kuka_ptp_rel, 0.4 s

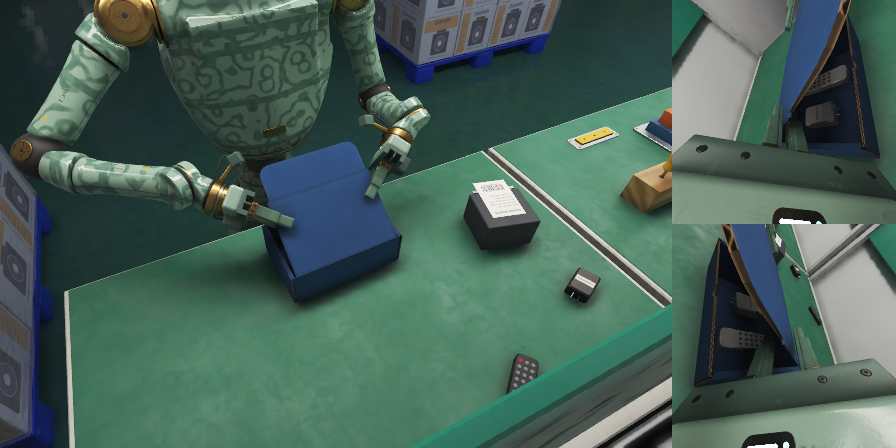R joints 36 53 -57 120 -137 23 -65, 464 -91 936, 53 77 -37, 57 0 82, 28. L joints 6 15 -8 120 79 -71 -84, 464 96 936, 54 -76 -36, -55 0 -83, 6. Torso joints 331. Base. Camera 1015 -239 1536, -62 29 -73, 43 90 -1

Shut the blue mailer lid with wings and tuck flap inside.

R: PTP_REL {A1 -0.76, A2 2.30, A3 0.53, A4 1.67, A5 0.98, A6 -0.88, A7 0.19}
R: GRIP(28.0)
L: PTP_REL {A1 -0.03, A2 -0.02, A3 -0.04, A4 0.08, A5 -0.09, A6 0.00, A7 0.05}
L: GRIP(0.0)
